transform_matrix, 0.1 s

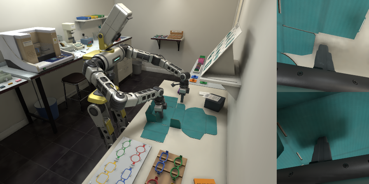R 476 -81 16, 15 12 -98, -3 99 11, 0. L 575 174 16, 0 -7 -100, -1 100 -7, 0. Base. Camera 683 -1018 736, -33 81 -48, 93 37 -2
right matrix: -0.989 -0.026 0.148 0.476 -0.009 0.993 0.116 -0.081 -0.150 0.113 -0.982 0.016; gripper: 0.000
left matrix: -1.000 -0.012 0.001 0.575 -0.012 0.997 -0.075 0.174 0.000 -0.075 -0.997 0.016; gripper: 0.000
base: 0.000 0.000 0.000

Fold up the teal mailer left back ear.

right matrix: -0.990 -0.023 0.136 0.474 -0.008 0.994 0.106 -0.084 -0.138 0.103 -0.985 -0.006
left matrix: -1.000 -0.012 -0.001 0.578 -0.012 0.997 -0.074 0.168 0.001 -0.074 -0.997 0.010
